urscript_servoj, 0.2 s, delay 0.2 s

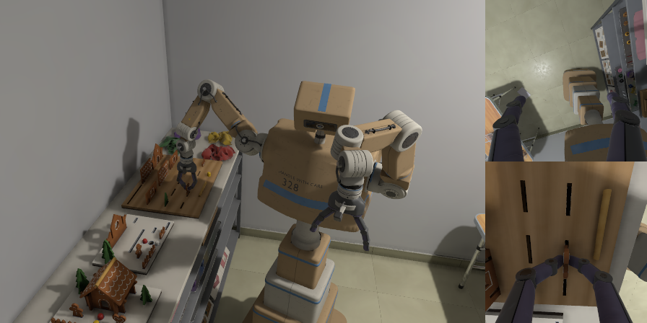R joints 36 130 -95 119 -31 8 -27, 22 -603 59, 1 -1 -100, -31 95 -1, 1, tips 0 -10 146, 0 8 146. L joints 155 -1 -145 73 -67 76 -124, 398 187 400, 0 0 -100, 0 -100 0, 126, tips 0 75 146, 0 -74 147. Torso joints 540. Base. Camera 1212 296 1094, -76 -39 -51, -47 88 3
servoj([0.6260, 2.2771, -1.6575, 2.0720, -0.5413, 0.1319, -0.4648]) # right
rq_move(252) # right
set_thumb([0.000, -0.010, 0.146]) # right
set_index([0.000, 0.008, 0.146]) # right
servoj([2.7059, -0.0253, -2.5372, 1.2796, -1.1735, 1.3223, -2.1683]) # left
rq_move(0) # left
set_thumb([0.000, 0.075, 0.146]) # left
set_index([0.000, -0.074, 0.147]) # left
set_torso([0.540])
set_base([0.000, 0.000, 0.0000])

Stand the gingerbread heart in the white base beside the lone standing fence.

servoj([0.5631, 2.2633, -1.4017, 2.0959, -0.6532, 0.1941, -0.3148]) # right
rq_move(255) # right
set_thumb([0.000, 0.001, 0.141]) # right
set_index([0.000, -0.008, 0.138]) # right
servoj([2.7049, -0.0273, -2.5383, 1.2773, -1.1728, 1.3237, -2.1681]) # left
set_base([0.000, 0.000, -0.0001])
